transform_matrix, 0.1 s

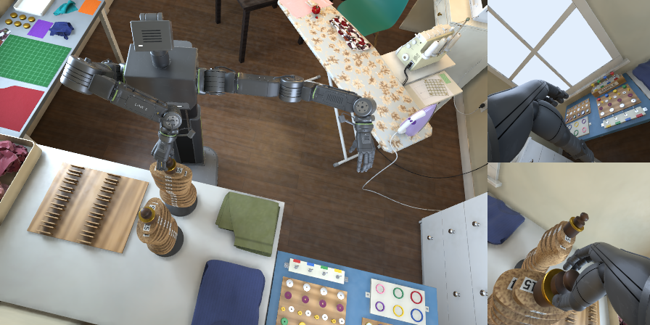R 410 44 496, 0 0 -100, 91 -41 -1, 40, tips 12 12 105, 20 64 105, 5 65 105, -8 35 48, -18 34 44. L 401 756 560, 30 2 -95, -95 -8 -30, 81, tips 13 10 103, 18 -89 104, 3 -90 105, -11 -90 102, -24 -88 86. Base. Camera 896 248 1569, -42 7 -90, 0 100 8
right matrix: 0.414 0.910 -0.004 0.410 0.910 -0.414 0.005 0.044 0.003 -0.006 -1.000 0.496; gripper: 0.040; thumb: 0.012 0.012 0.105; index: 0.020 0.064 0.105; middle: 0.005 0.065 0.105; ring: -0.008 0.035 0.048; little: -0.018 0.034 0.044
left matrix: 0.088 -0.950 0.301 0.401 -0.996 -0.085 0.025 0.756 0.002 -0.302 -0.953 0.560; gripper: 0.081; thumb: 0.013 0.010 0.103; index: 0.018 -0.089 0.104; middle: 0.003 -0.090 0.105; ring: -0.011 -0.090 0.102; little: -0.024 -0.088 0.086
base: 0.000 0.000 0.000

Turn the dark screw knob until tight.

right matrix: -0.198 0.980 0.002 0.408 0.980 0.198 0.005 0.045 0.005 0.003 -1.000 0.497; index: 0.020 0.065 0.105; ring: -0.008 0.035 0.050; little: -0.018 0.033 0.046
left matrix: 0.089 -0.949 0.301 0.400 -0.996 -0.085 0.026 0.756 0.001 -0.303 -0.953 0.561
